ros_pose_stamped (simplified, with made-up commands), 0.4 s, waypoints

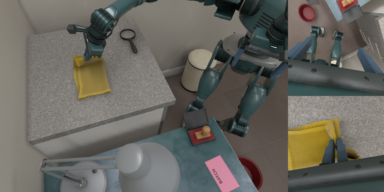R 453 -659 956, 11 -45 -88, -70 -67 25, 7. L 347 -60 1089, 0 0 -100, 0 -100 0, 110. Camera 865 -211 1516, -51 -22 -83, -44 90 3
right_pose: {position: {x: 0.4527, y: -0.6588, z: 0.9562}, orientation: {x: 0.902, y: -0.359, z: 0.141, w: 0.195}}
right_gripper: {position: 0.0072}
left_pose: {position: {x: 0.3472, y: -0.0598, z: 1.0887}, orientation: {x: -1.000, y: 0.000, z: 0.000, w: 0.000}}
left_gripper: {position: 0.1100}

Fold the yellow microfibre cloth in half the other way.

right_pose: {position: {x: 0.5103, y: -0.6058, z: 0.9403}, orientation: {x: 0.882, y: -0.310, z: 0.063, w: 0.351}}
right_gripper: {position: 0.0080}
left_pose: {position: {x: 0.3473, y: -0.0599, z: 1.0893}, orientation: {x: -1.000, y: 0.000, z: 0.000, w: 0.000}}
